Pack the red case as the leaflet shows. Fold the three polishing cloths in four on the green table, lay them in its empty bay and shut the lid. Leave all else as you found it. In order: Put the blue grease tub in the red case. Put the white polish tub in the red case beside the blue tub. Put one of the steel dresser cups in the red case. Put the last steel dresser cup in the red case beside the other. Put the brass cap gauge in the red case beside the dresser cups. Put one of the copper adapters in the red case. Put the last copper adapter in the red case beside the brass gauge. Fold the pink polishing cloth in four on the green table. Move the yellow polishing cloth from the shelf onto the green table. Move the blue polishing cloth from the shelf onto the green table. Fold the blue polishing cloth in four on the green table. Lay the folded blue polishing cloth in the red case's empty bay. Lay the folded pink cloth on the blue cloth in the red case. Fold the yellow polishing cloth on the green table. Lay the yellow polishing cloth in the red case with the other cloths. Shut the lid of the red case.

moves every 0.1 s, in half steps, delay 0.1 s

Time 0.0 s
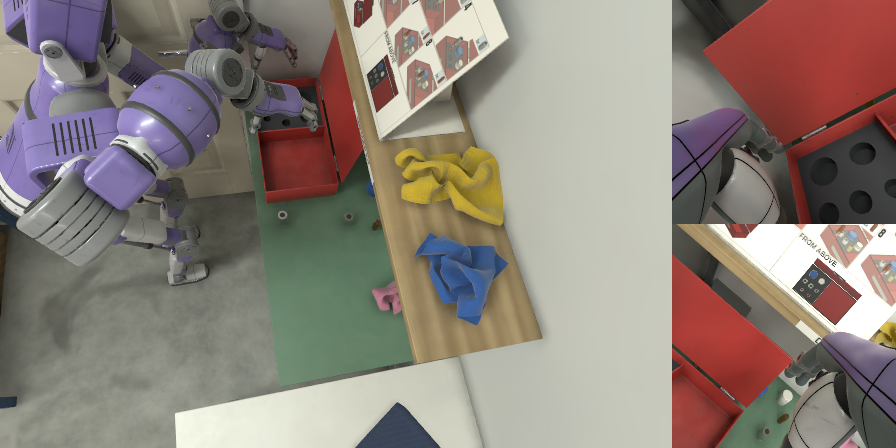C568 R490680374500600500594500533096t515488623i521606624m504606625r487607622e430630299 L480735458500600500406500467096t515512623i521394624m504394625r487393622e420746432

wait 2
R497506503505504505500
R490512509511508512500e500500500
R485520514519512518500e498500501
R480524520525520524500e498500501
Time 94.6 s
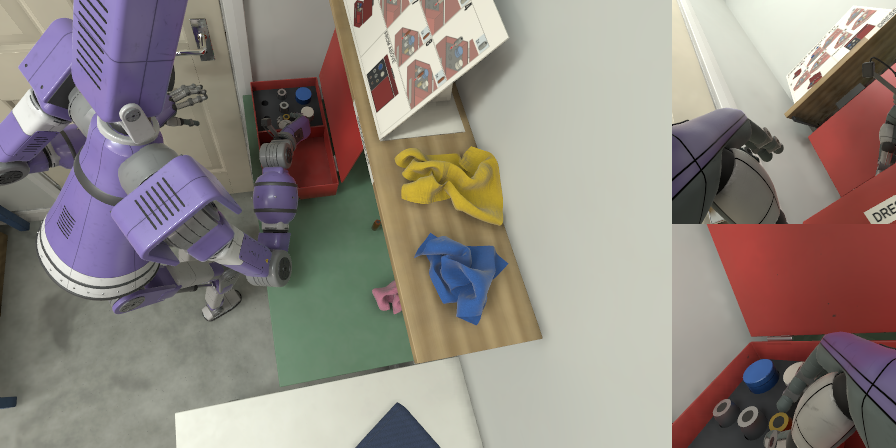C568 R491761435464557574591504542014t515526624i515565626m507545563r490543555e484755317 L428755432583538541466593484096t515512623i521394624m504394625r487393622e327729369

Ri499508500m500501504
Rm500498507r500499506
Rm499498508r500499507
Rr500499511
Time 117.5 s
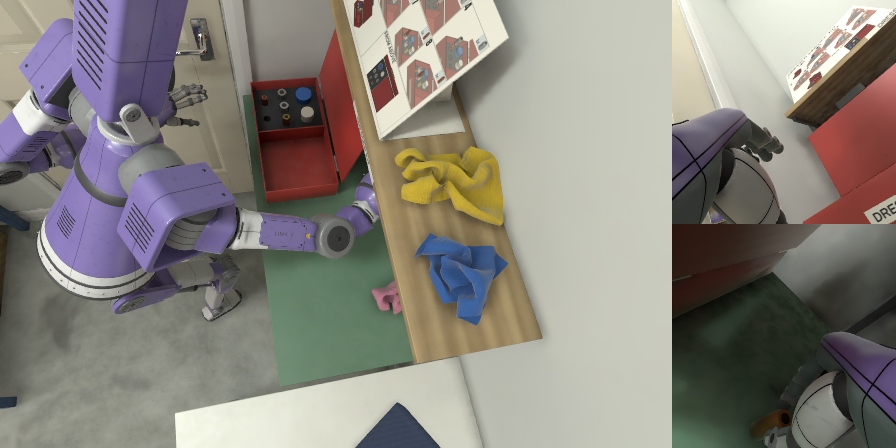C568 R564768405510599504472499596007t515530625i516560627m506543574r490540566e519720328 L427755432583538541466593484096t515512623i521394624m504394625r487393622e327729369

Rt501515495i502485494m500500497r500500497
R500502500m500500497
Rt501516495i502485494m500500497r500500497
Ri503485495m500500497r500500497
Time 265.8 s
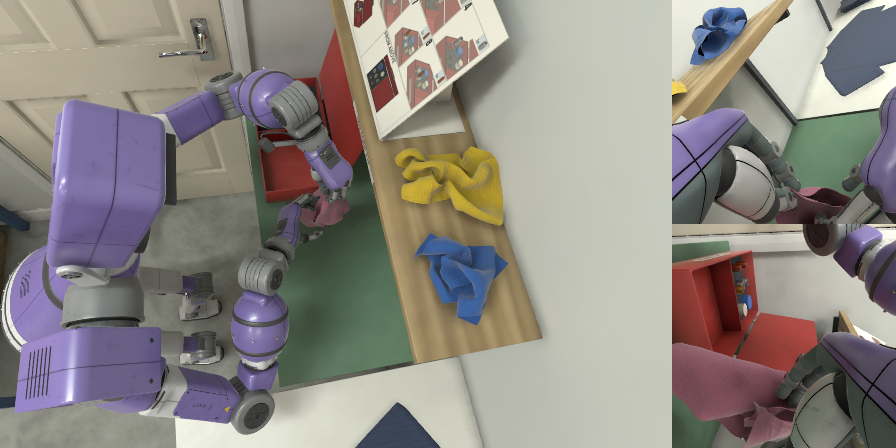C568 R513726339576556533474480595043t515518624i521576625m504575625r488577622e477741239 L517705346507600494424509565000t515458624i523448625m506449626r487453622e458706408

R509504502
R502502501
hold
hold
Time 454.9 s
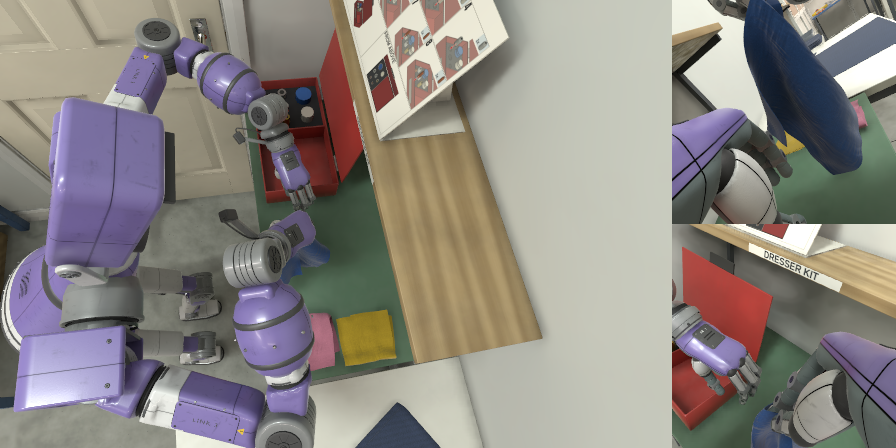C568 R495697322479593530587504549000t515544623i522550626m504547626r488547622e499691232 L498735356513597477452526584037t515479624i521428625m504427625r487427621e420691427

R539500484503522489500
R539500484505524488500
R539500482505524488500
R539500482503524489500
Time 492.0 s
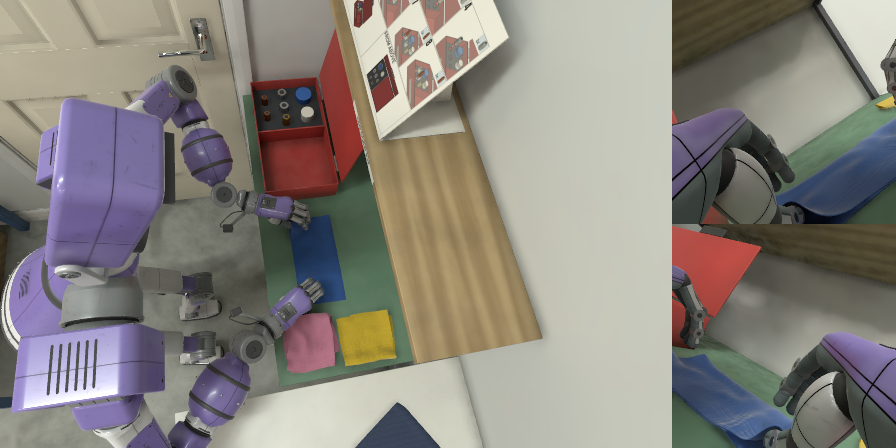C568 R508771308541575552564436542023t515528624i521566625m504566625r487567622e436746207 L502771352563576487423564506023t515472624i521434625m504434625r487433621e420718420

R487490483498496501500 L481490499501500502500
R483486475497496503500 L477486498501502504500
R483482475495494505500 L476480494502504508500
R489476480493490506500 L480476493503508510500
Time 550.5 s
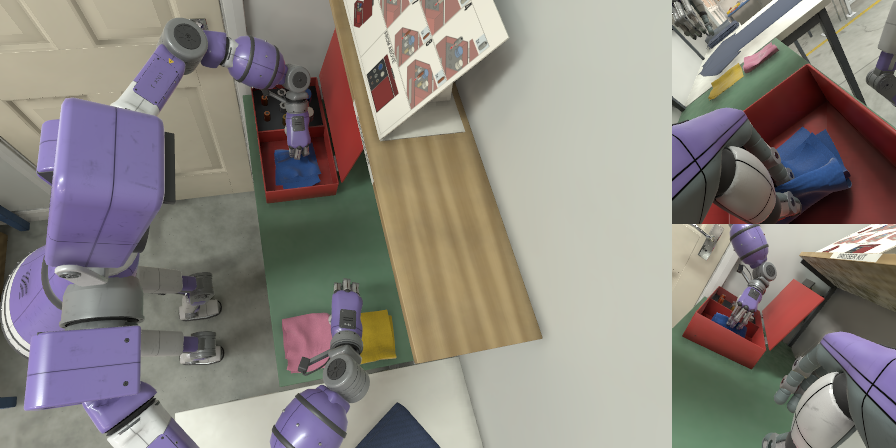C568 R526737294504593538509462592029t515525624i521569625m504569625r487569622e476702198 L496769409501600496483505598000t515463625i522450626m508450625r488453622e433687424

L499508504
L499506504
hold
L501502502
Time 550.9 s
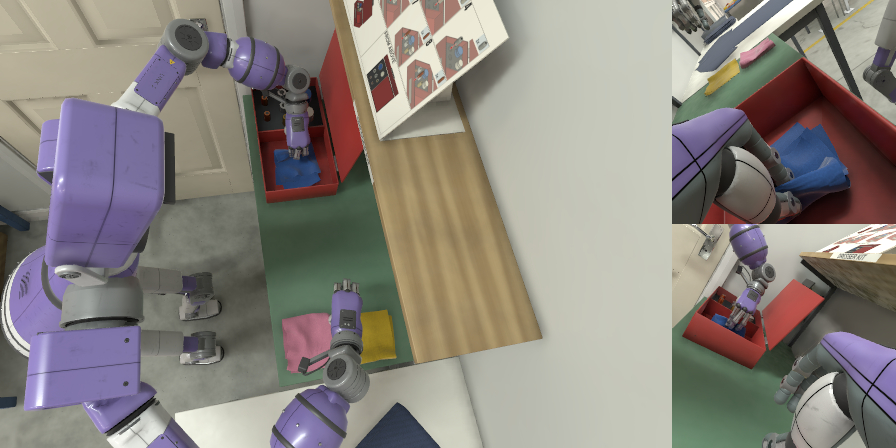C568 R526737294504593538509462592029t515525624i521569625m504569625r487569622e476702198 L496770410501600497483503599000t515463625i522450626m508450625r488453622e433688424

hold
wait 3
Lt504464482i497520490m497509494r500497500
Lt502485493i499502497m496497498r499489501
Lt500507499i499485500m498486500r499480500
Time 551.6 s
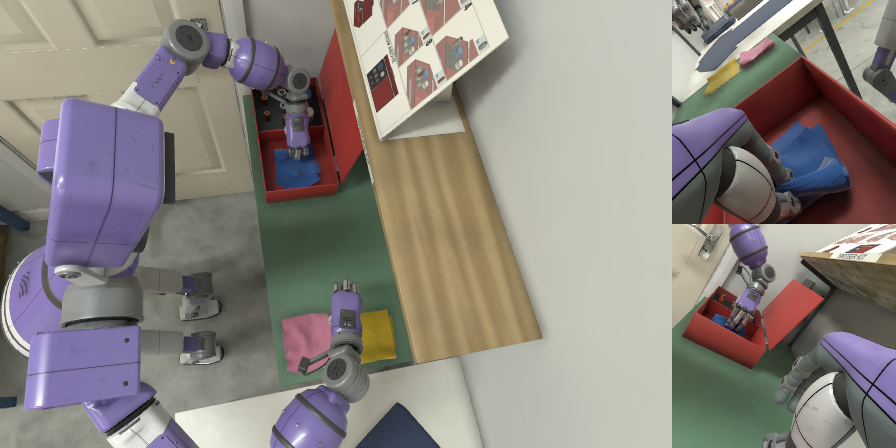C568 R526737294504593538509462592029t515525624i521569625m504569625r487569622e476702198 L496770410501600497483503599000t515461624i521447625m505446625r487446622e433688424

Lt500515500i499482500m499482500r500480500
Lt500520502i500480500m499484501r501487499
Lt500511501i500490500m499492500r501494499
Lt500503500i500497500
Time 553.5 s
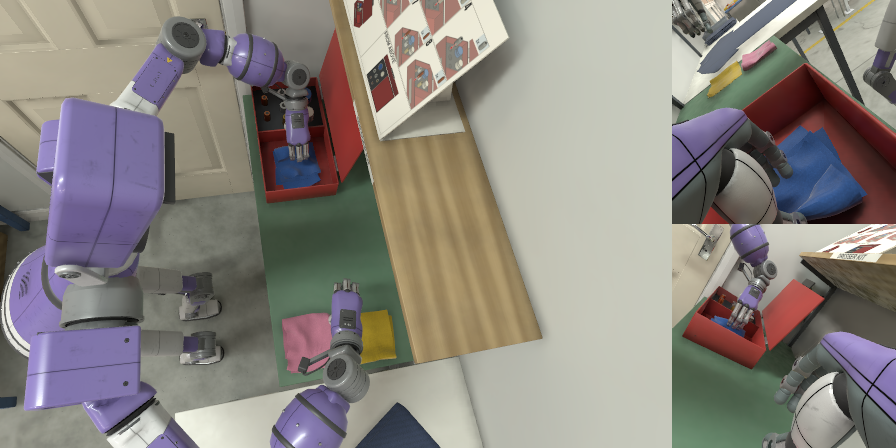C568 R526737294504593538509462592029t515525624i521569625m504569625r487569622e476702198 L496766411501600497483503599034t515478624i521429625m504429625r488429621e431686425

L501464496498500501500
L503456489
L504450484498500501500
L503448481496500499500
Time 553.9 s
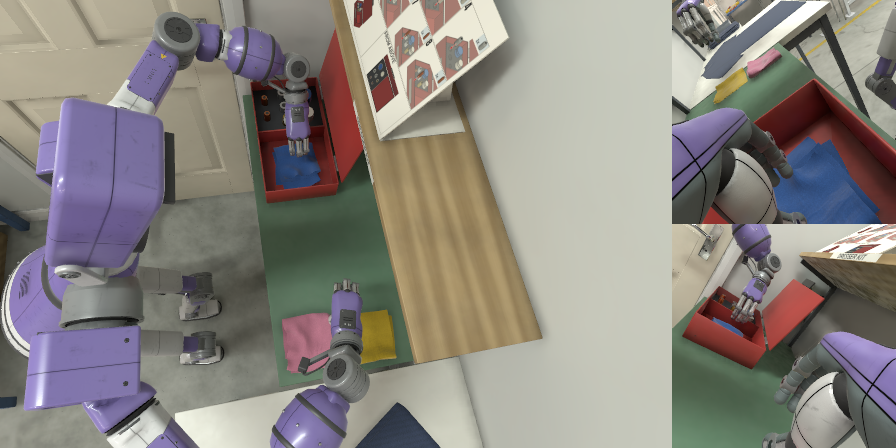C568 R526737294504593538509462592029t515525624i521569625m504569625r487569622e476702198 L496756409501600496483504598034t515478624i521429625m504429625r488429621e428684425

L502452483
L503464487
L502478491498500501500
L501488496
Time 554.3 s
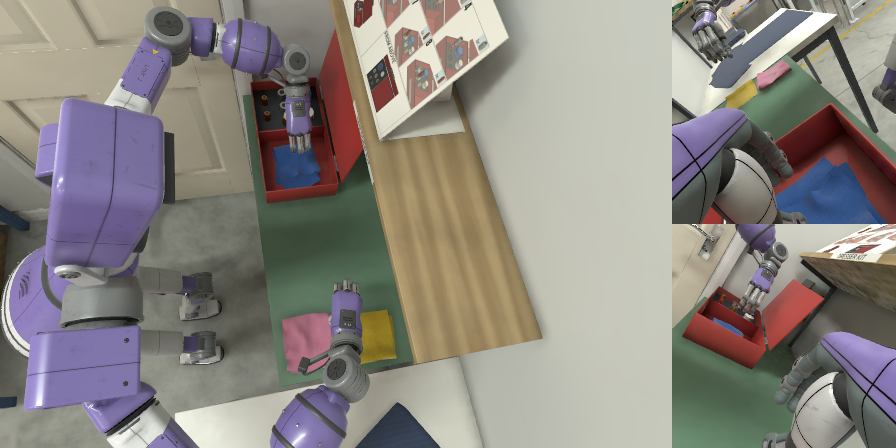C568 R526737294504593538509462592029t515525624i521569625m504569625r487569622e476702198 L497748406501600494483506598034t515478624i521429625m504429625r488429621e426682426

hold
hold
hold
R503502495t500493500i500507500m500506500r500507500 L503502487t500506500i500494500m500494500r500493500
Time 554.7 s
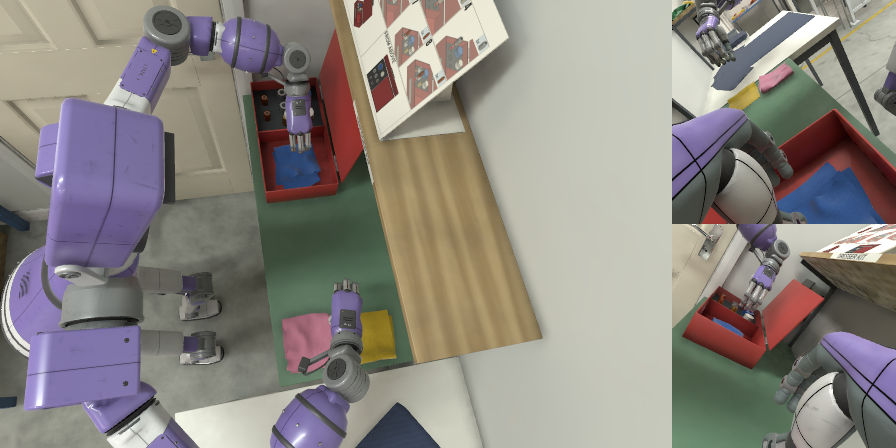C568 R526737294504593538509462592029t515525624i521569625m504569625r487569622e476702198 L497747406501600494483507598034t515478624i521429625m504429625r488429621e426682426

R506506492498498501500t500489500i500511500m500510500r500511500 L505502470t500509500i500491500m500491500r500490500
R511512485494496500500i500509500 L508500444t500508500i500492500m500492500
R515516479492494500500 L510500427
R518518475492494500500 L511500415
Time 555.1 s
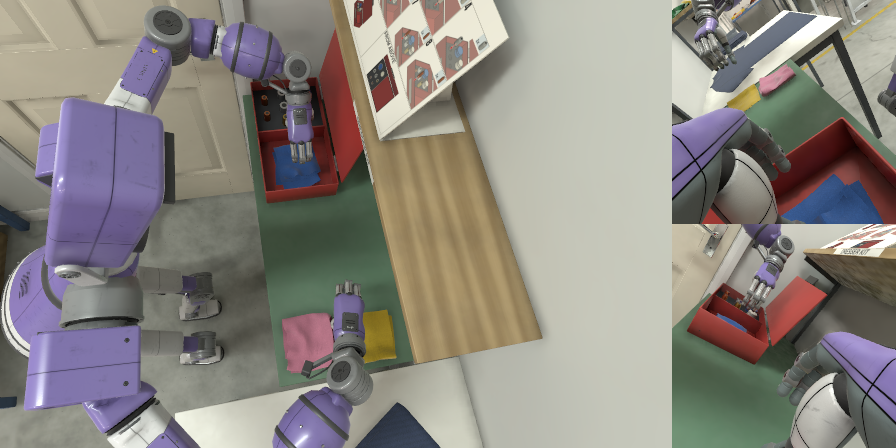C568 R529740290502594534506466594049t515514624i521579625m504579625r487580622e477702199 L498748393501600494483506598052t515487624i521420625m504419625r488419621e427682426

R518520475492494500500 L512500410
R518520475492494500500 L513498406
R518520475492496500500 L513498408
R520520474492496500500 L513500408498500499500
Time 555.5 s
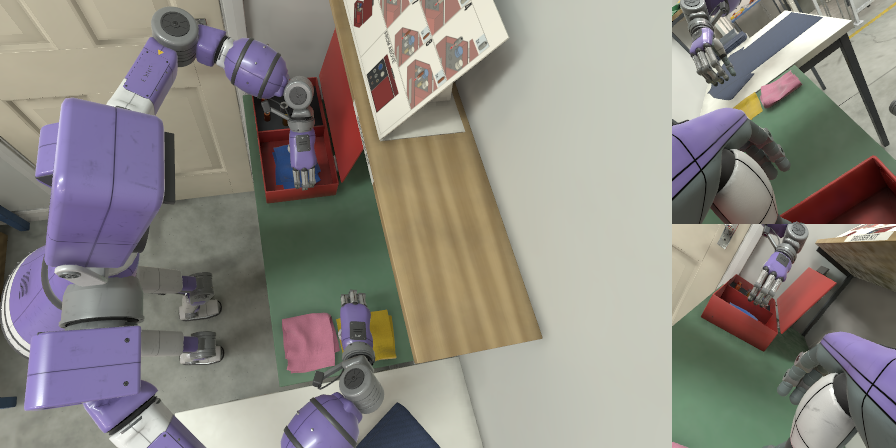C568 R532744285501596529502471596050t515514624i521579625m504579625r487580622e478703200 L501747375501600494483506598052t515487624i521419625m504419625r488419621e433681424

R520520474492494500500 L511500408e545486484
R518520475492494500500 L511500408
R518520473492494500500 L511502408
R518518475492494500500 L512508410
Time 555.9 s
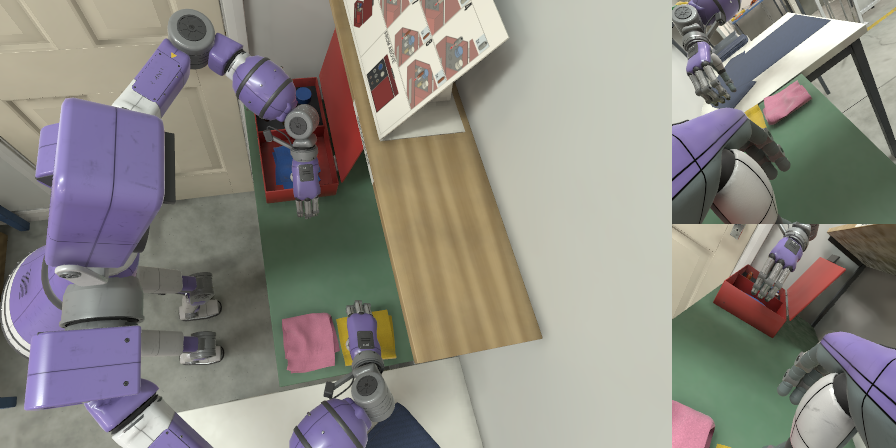C568 R536749278499597523497477597050t515514624i521579625m504579625r487580622e480704202 L503748353501600493483507598052t515487624i521419625m504419625r488419621e443678420

R519518477492494500500 L509512409500502500500
R519520477491494498500 L509516407
R519518478491496498500 L507518409
R516518483492496500500 L506518412
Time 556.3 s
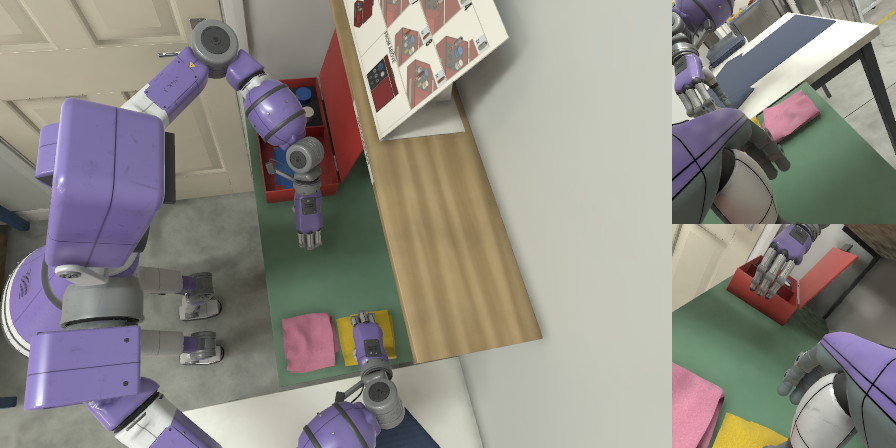C568 R540753274499598517494483598050t515514624i521579625m504579625r487580622e482704205 L505751335501600494484506599052t515487624i521419625m504419625r488419621e457676412

R515518488494496500500 L507520409502500499500
R518518489494496500500 L509520407e569476430
R518516489494496500500 L509518409
R516516490494496500500 L507518409
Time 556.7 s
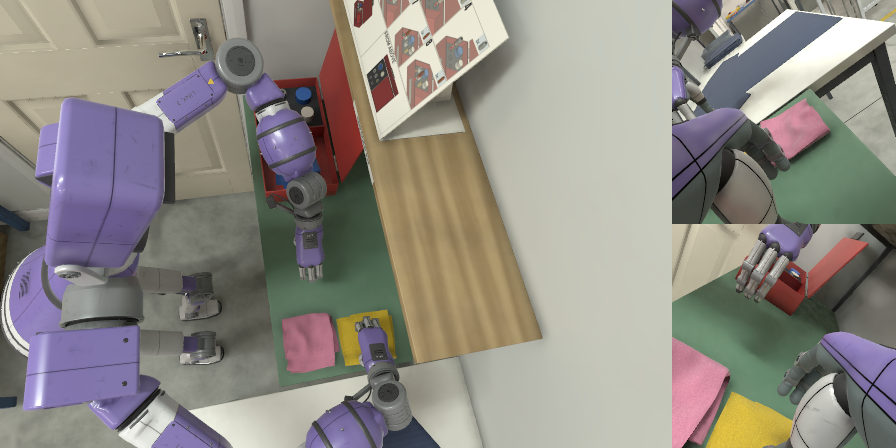C568 R544757271498599512490488599050t515514624i521579625m504579625r487580622e485705209 L506756313500600495484505599052t515487624i521419625m504419625r488419621e471672397

R514518490494496500500 L506520412502498499500
R516518490493496498500 L506520414
R516518490493496498500 L508520421
R518518489496496499500 L506524436
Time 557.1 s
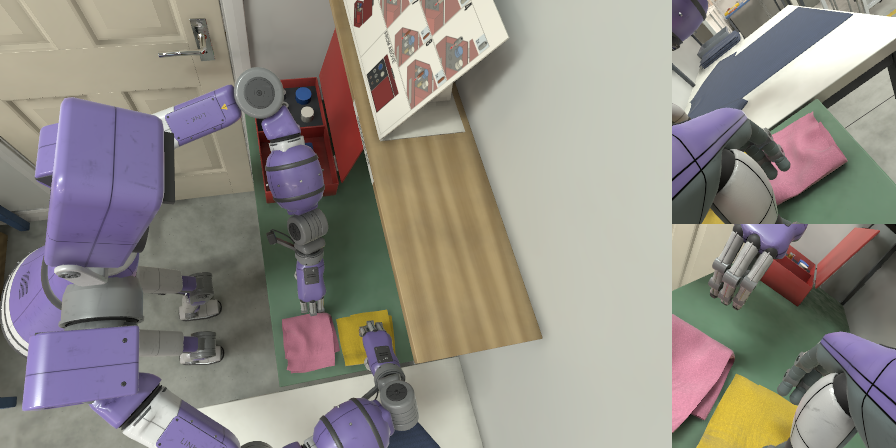C568 R546760268499600508487492599050t515514624i521579625m504579625r487580622e487705213 L507760297500600496483504599052t515487624i521419625m504419625r488419621e481670378

R518516491496496499500 L505528449502500499500
R516516492494496500500 L506528461
R514514490494496500500 L505526470
R511512493496496499500 L503520479
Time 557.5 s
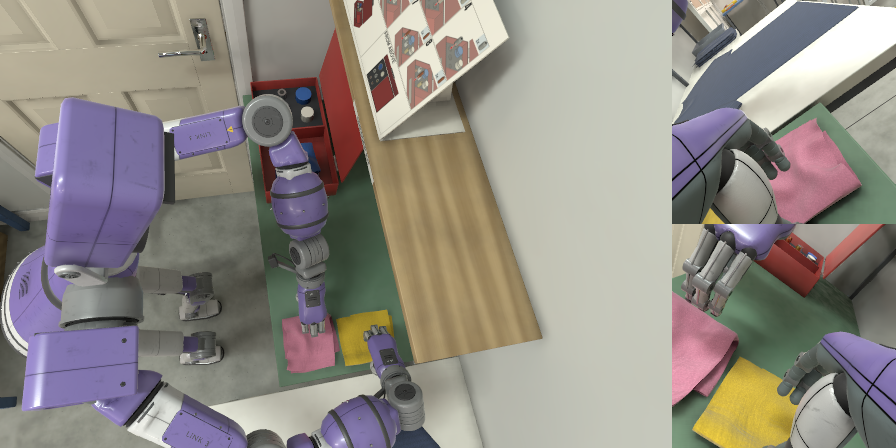C568 R550764266499600505484495599050t515514624i521579625m504579625r487580622e490706217 L508765288500600497483503599052t515487624i521419625m504419625r488419621e485672367

R507508496498498499500 L501514487
L503506495
hold
hold
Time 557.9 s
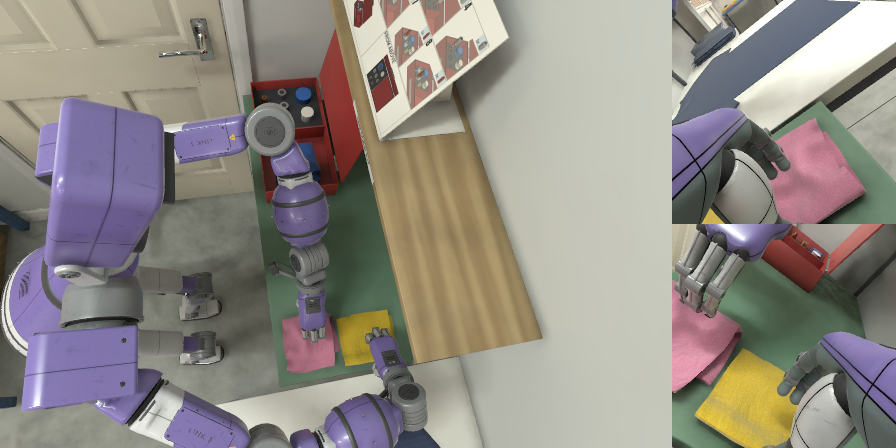C568 R551765266499600504483496599050t515514624i521579625m504579625r487580622e491706219 L509767286501600497483503599052t515487624i521419625m504419625r488419621e486673365

hold
L500504500
L499508498
L498514499
L498520501500502500500
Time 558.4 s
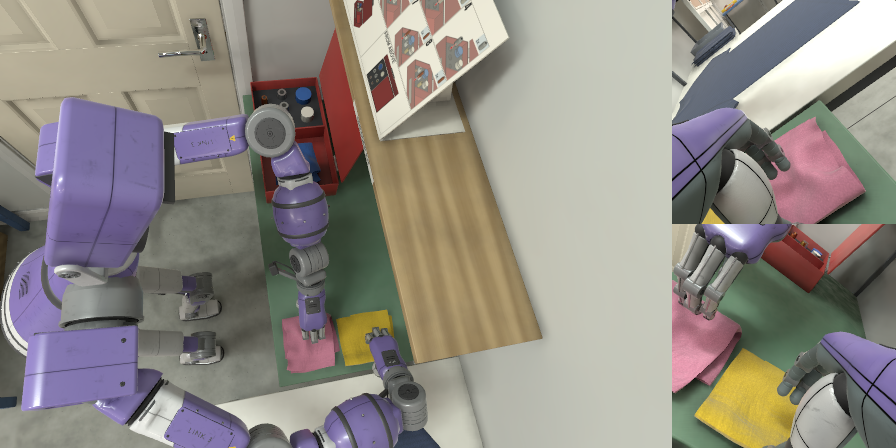C568 R551765265499600504483496599050t515514624i521579625m504579625r487580622e491706219 L509769286501600497483503599052t515487624i521419625m504419625r488419621e486674365

L498522501
L500520500
L500516500
L500512500
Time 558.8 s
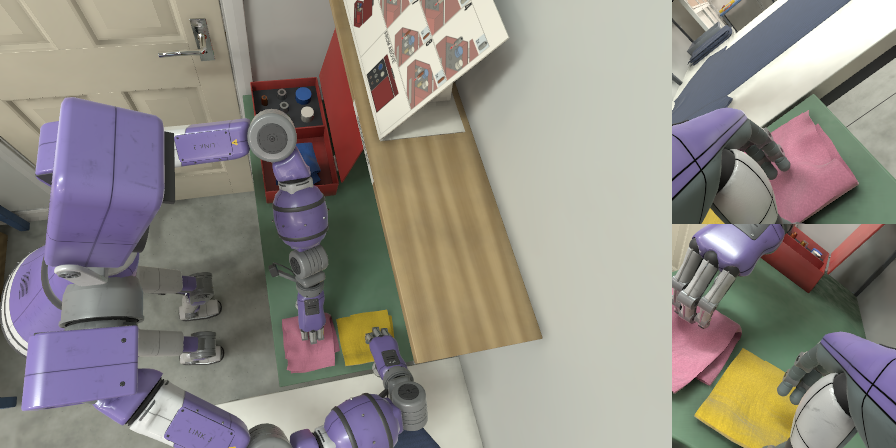C568 R551765265499600504483496599050t515514624i521579625m504579625r487580622e491706219 L508773286500600497484503599052t515487624i521419625m504419625r488419621e487678364

hold
hold
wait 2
L500502500
hold
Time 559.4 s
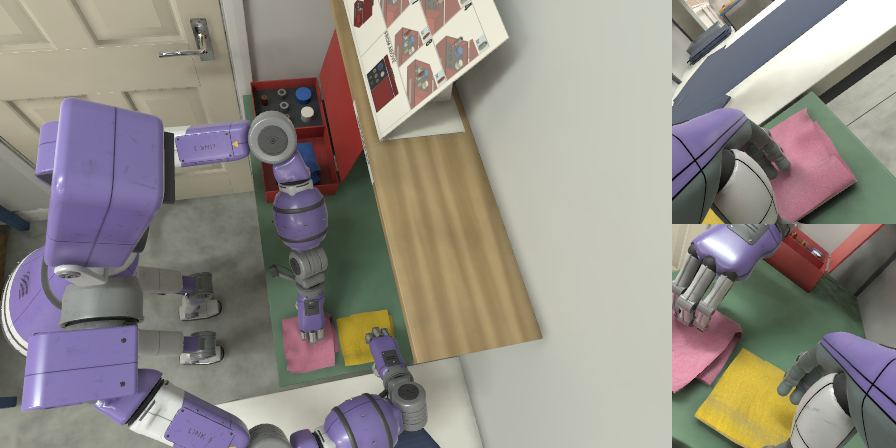C568 R551765265499600504483496599050t515514624i521579625m504579625r487580622e491706219 L508774286501600497484503599052t515487624i521419625m504419625r488419621e487678364

L500504500
L500506500
L500508500
L500508500
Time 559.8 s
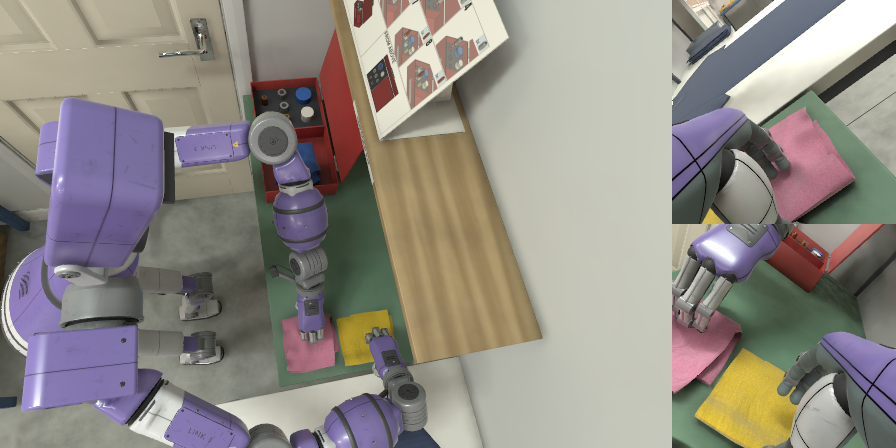C568 R551765265499600504483496599050t515514624i521579625m504579625r487580622e491706219 L508775286500600497484503599052t515487624i521419625m504419625r488419621e487679364

L502508499
L502506499
L500506500502498499500
L500506500
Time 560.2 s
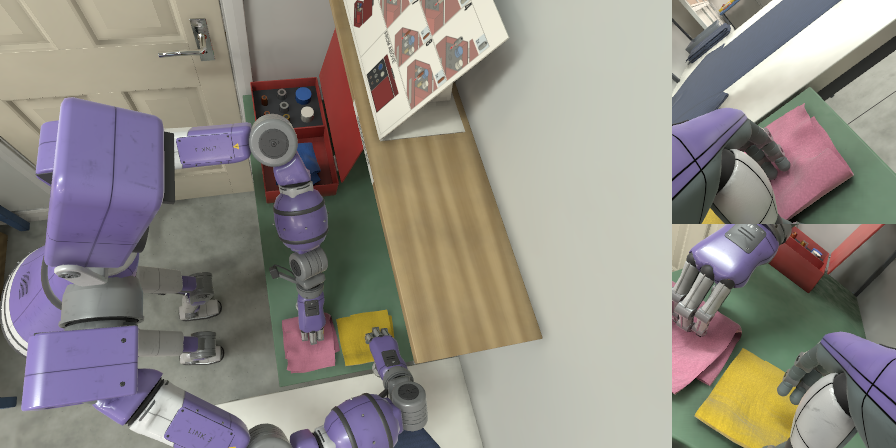C568 R551765266499600504483496599050t515514624i521579625m504579625r487580622e491706219 L509777286500600497484503599052t515487624i521419625m504419625r488419621e487680363

R500500500 L500506500
L500500500
hold
Li500499500
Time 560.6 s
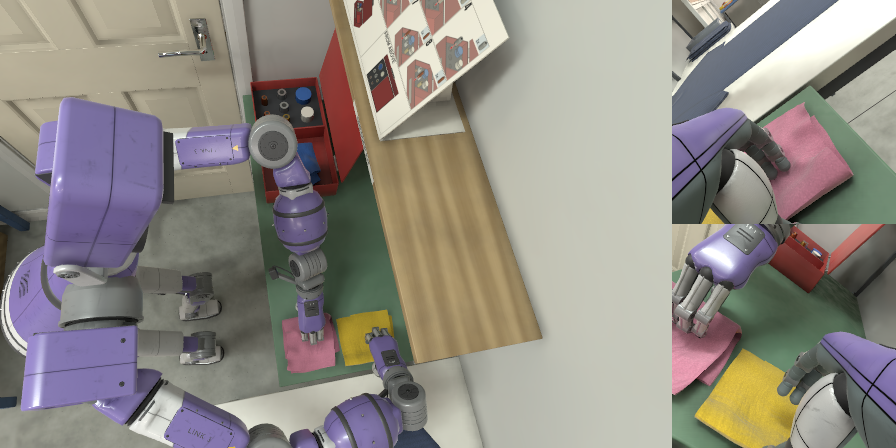C568 R551765266499600504483496599050t515514624i521579625m504579625r487580622e491706219 L509777286501600498483502599053t515487624i521420625m504419625r488419621e487679362

hold
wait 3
L499502502
L499504502
L500506500
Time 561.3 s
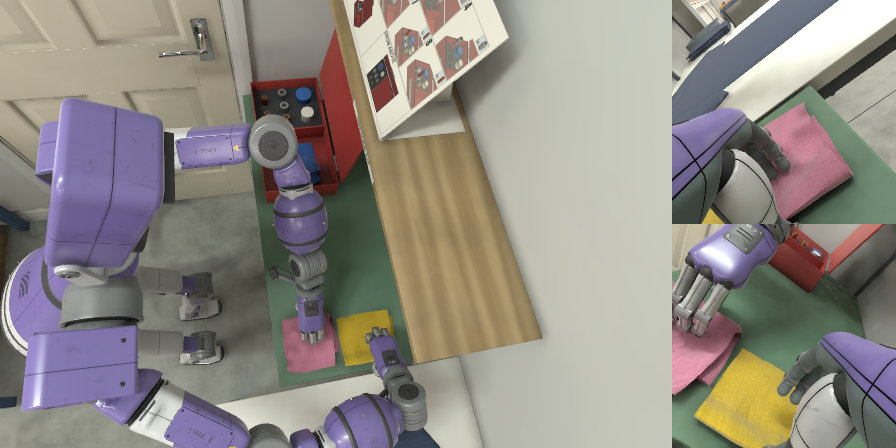C568 R551765266499600504483496599050t515514624i521579625m504579625r487580622e491706219 L508777286501600498483502599053t515487624i521419625m504419625r488419621e487679362

hold
Lm501500501
hold
hold
Lm500500501
hold
Li500500501
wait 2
Lt500496501i500503500m500504500r500503500
Lt500495500i500506499m500506499r500505500
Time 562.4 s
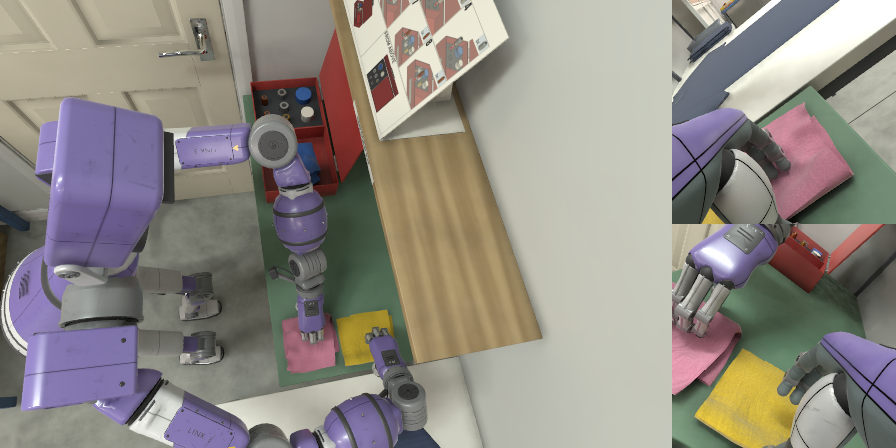C568 R551765266499600504483496599050t515514624i521579625m504579625r487580622e491706219 L509777286501600497483503599052t515487624i521420626m504420626r488419621e487679362

Lt500495500m500506500r500505500
Lt500495500i500506500m500505500r500505500
Lt500495500i500505500m500505500r500505500
Lt500495500i500505500m500505500r500505500
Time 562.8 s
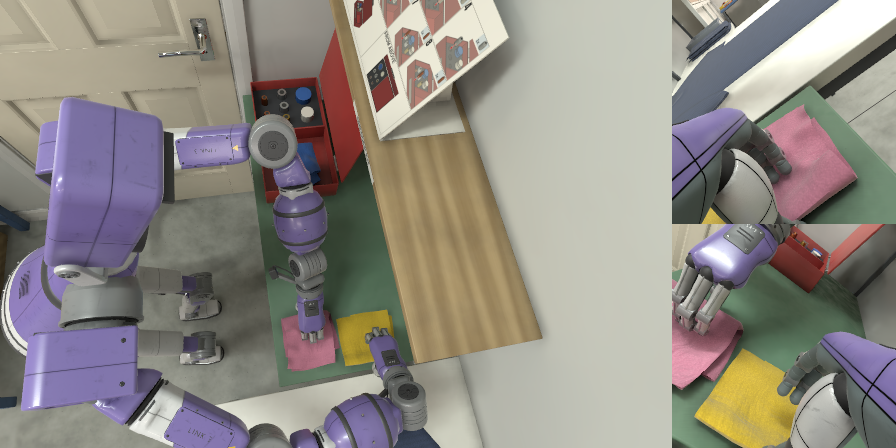C568 R551765266499600504483496599050t515514624i521579625m504579625r487580622e491706219 L509777286501600498483502599043t515484625i521426625m504426625r488425622e487679362

Lt500495500i500505500m500505500r500505500
Lt500494500i500505500m500505500r500505500
Li500505500m500505500r500505500
Lt500494500i500505500m500505500r500505500
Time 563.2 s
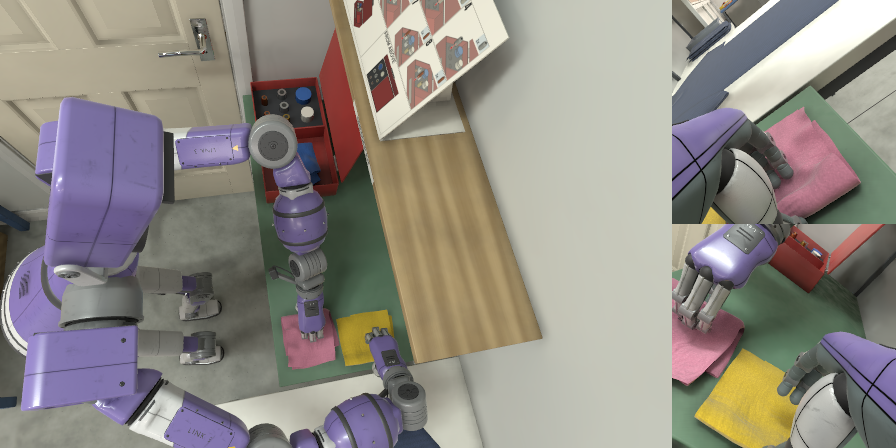C568 R551765266499600504483496599050t515514624i521579625m504579625r487580622e491706219 L509777286501600498483502599032t515480625i521431626m504433625r488433622e487679362

Lt500493500i500506500m500505500r500505500
L499506502t500493500i500506500m500505500r500505500
Lt500492499i500507500m500505500r500505500
Lt500491499i500507499m500505500r500505500
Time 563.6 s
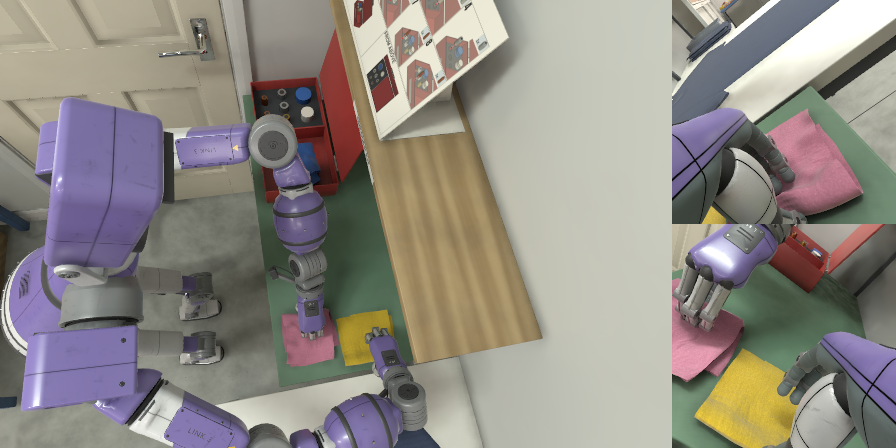C568 R551765266499600504483496599050t515514624i521579625m504579625r487580622e491706219 L509776286501600498483503599023t515476625i521435626m504439625r488439622e487679362

Li500503499m500505500r500505500
Lt500494500m500505500r500505500
L501506502t501494500m500505500r500505500
Lt501494500m500505500r500505500
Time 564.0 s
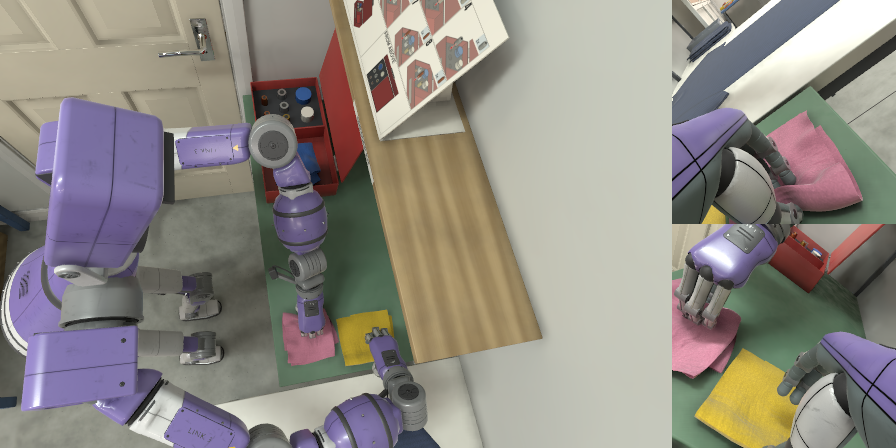C568 R551765266499600504483496599050t515514624i521579625m504579625r487580622e491706219 L509776286501600497483503599011t515468625i521439625m504445625r488445622e487679362

Lt500493499m500505500r500505500
L499506502501500502500t500491499m500501500r500506500
Lt500492499m500499500
Lt501493499
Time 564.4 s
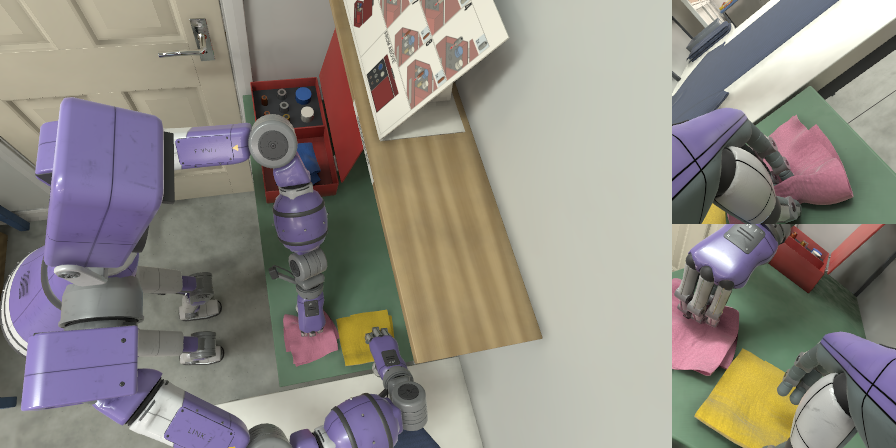C568 R551765266499600504483496599050t515514624i521579625m504579625r487580622e491706219 L509776286501600497483503599006t515464625i521439625m504448625r487451622e487680363

L500508500t501489497i500504499m500503499r500497499
Lt503475490i499513496m500508497
L500506500t505463480i499520492m501512494r500498500
Lt506461477i499519491m501513493
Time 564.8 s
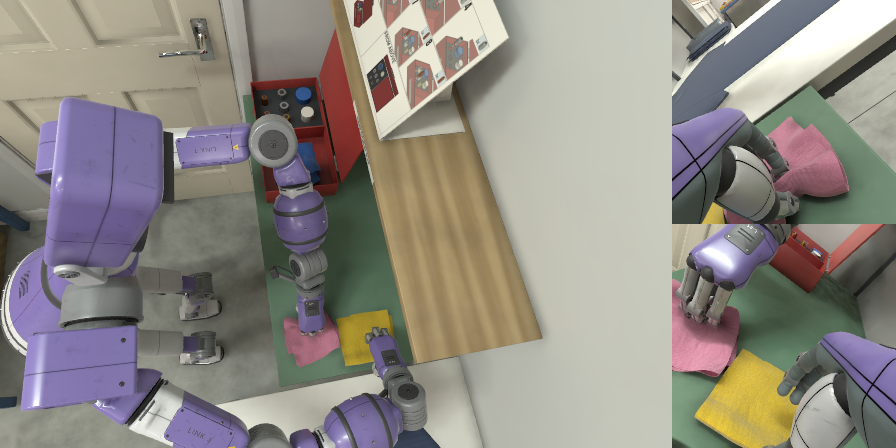C568 R551765266499600504483496599050t515514624i521579625m504579625r487580622e491706219 L509777286500600498483503599000t515460624i521443624m505448625r487449621e487680363

hold
Lm499513494
hold
Lt505463478
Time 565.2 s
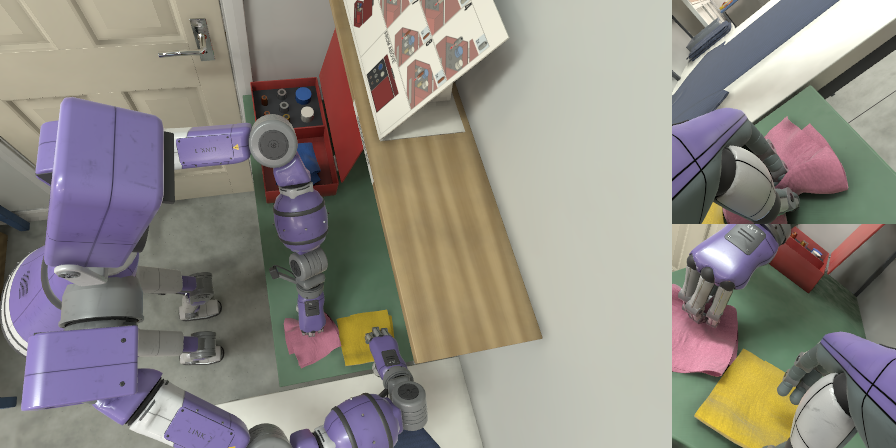C568 R551765266499600504483496599050t515514624i521579625m504579625r487580622e491706219 L509777286500600498483502599000t516459624i519444624m505447625r487449622e487680363

L500506500i501518492r500501500
Lt505462478m501513494
hold
hold
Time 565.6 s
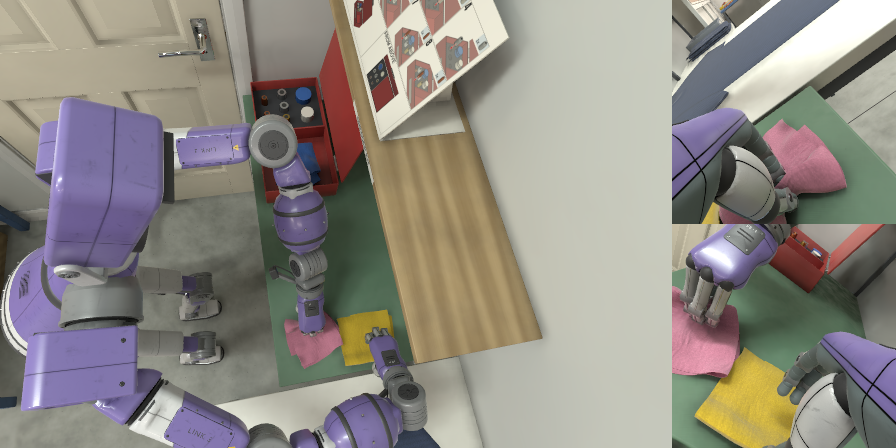C568 R551765266499600504483496599050t515514624i521579625m504579625r487580622e491706219 L508777286500600498483503599000t515459624i516444623m501449625r487450622e487680363

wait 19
L501504502
L501498502
L500490500
L500482500
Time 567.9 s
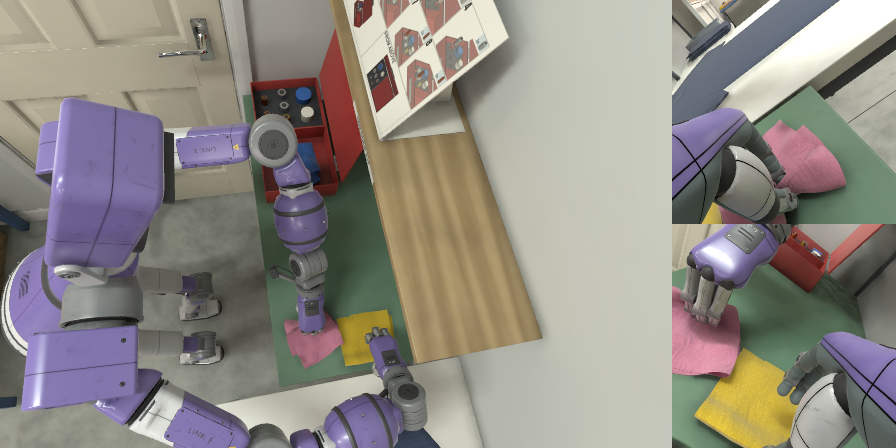C568 R551765266499600504483496599050t515514624i521579625m504579625r487580622e491706219 L509776286500600498483502599000t515459624i516444623m501449625r487450622e487679363

L498478499m504512494
L500476500
L500476500t505462478m501513493
L500476500i502518492
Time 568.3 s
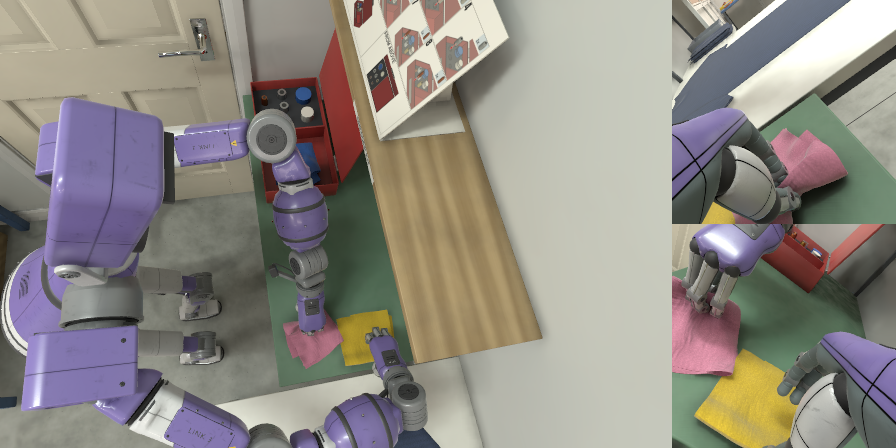C568 R551765266499600504483496599050t515514624i521579625m504579625r487580622e491706219 L508771286500600498483502599000t517459624i518445624m507448626r487450622e486675364

L500476500
L500478500
L500484500500502500500
L500490500
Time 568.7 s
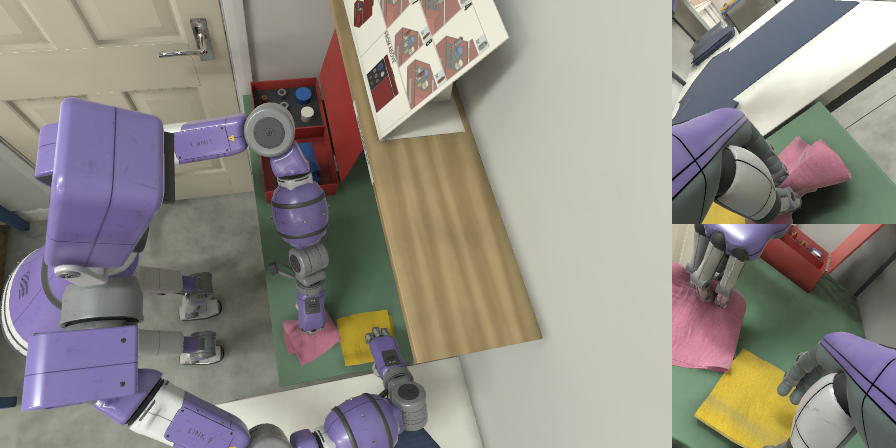C568 R551765266499600504483496599050t515514624i521579625m504579625r487580622e491706219 L508766286500600498484502599000t517459624i518445624m507448626r487450622e486672365

L500496500
hold
hold
L500496506
L499492513498500501500
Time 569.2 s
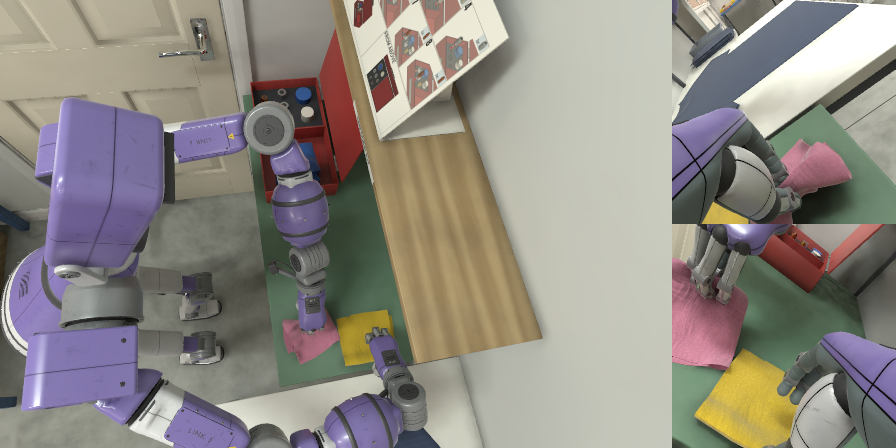C568 R551765266499600504483496599050t515514624i521579625m504579625r487580622e491706219 L508765287500600498484502599000t517459624i518445624m507448626r487450622e486671365

L500486523496500499500
L498482532
L499478535498500499500
L499476537496498499500
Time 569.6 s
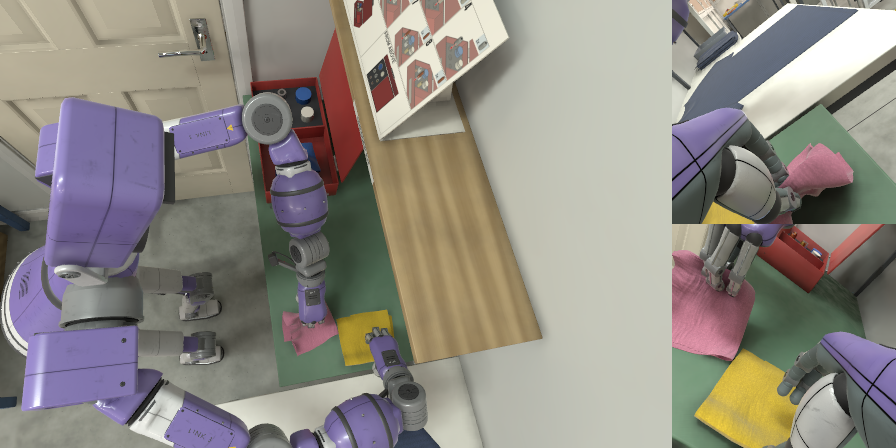C568 R551765266499600504483496599050t515514624i521579625m504579625r487580622e491706219 L508762293501600495484505599000t517459624i518445624m507448626r487450622e483670374

L498476542
L498476546496500501500
L497478552496500499500
L499480558496500499500
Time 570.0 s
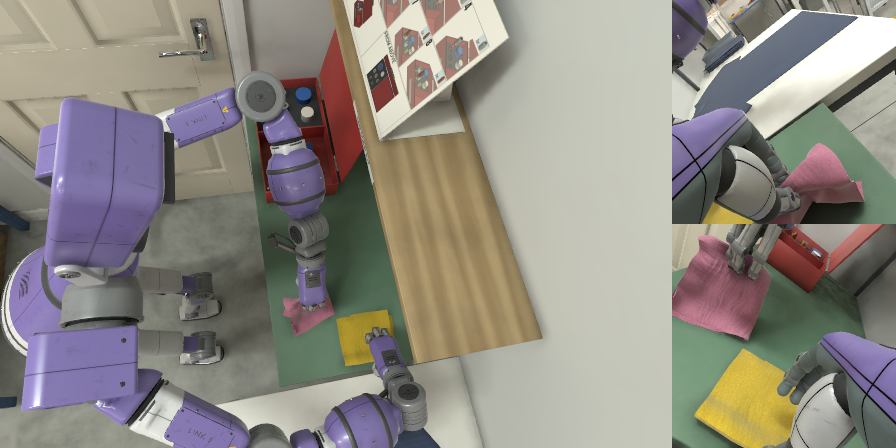C568 R551765266499600504483496599050t515514624i521579625m504579625r487580622e491706219 L508756302502600492483508598000t517459624i518445624m507448626r487450622e478670386

L498480565496500499500
L498482565496500501500
L497480567496500501500
L496480565496500499500
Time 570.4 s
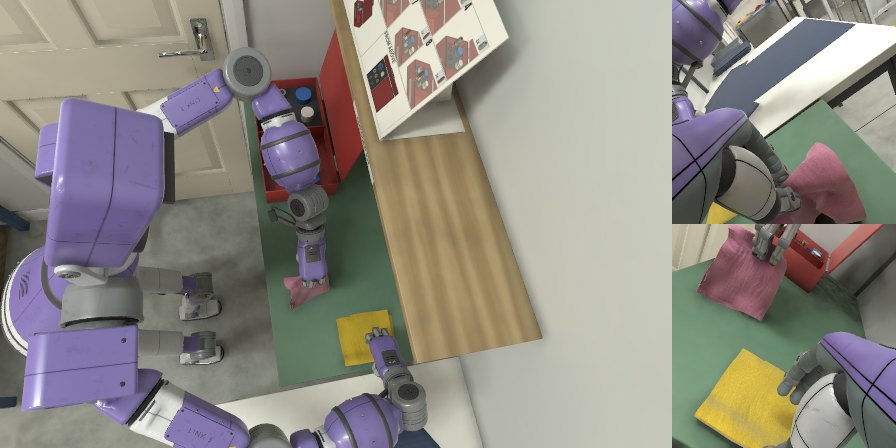C568 R551765266499600504483496599050t515514624i521579625m504579625r487580622e491706219 L508752316502599489483511598000t517459624i518445624m507448626r487450622e468674400

L498482565496500499500
L497484567496502501500
L495488567
L495492567498500501500
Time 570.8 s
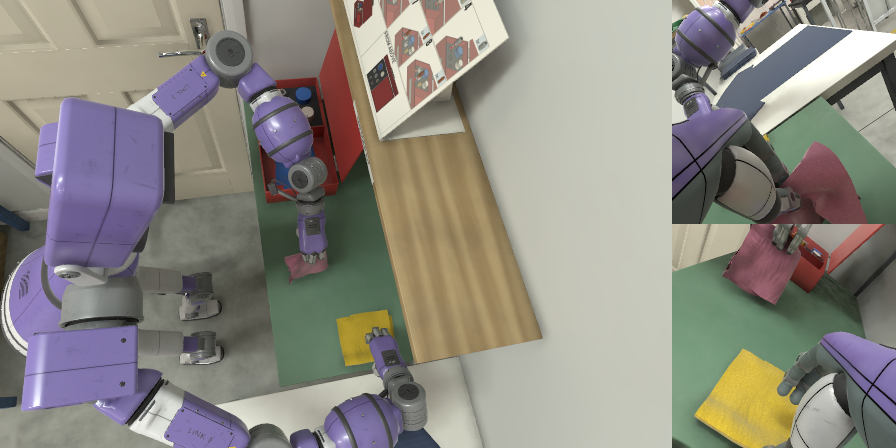C568 R551765266499600504483496599050t515514624i521579625m504579625r487580622e491706219 L507749329502599486484514598000t517459624i518445624m507448626r487450622e458678411

L495494567
L494496566
L492496566500500500500
L493496568498500501500
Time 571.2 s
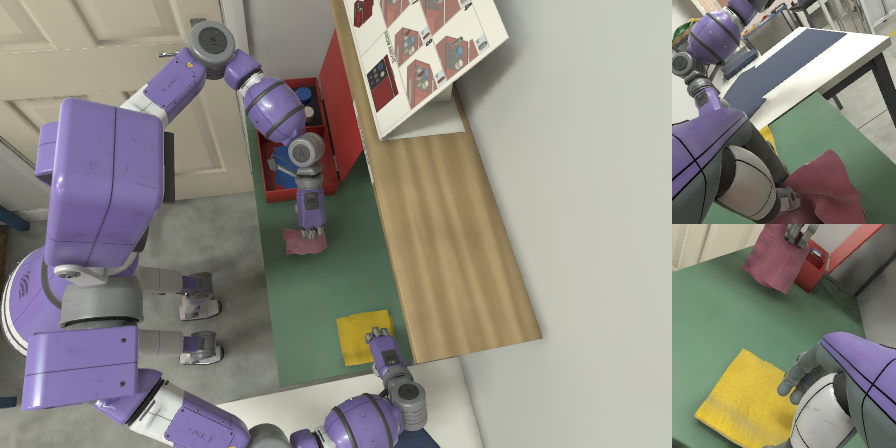C568 R551765266499600504483496599050t515514624i521579625m504579625r487580622e491706219 L506747345503599485483515597000t517459624i518445624m507448626r487450622e448680418

L492496566
L495496559
L497496544
L497498530500500500500
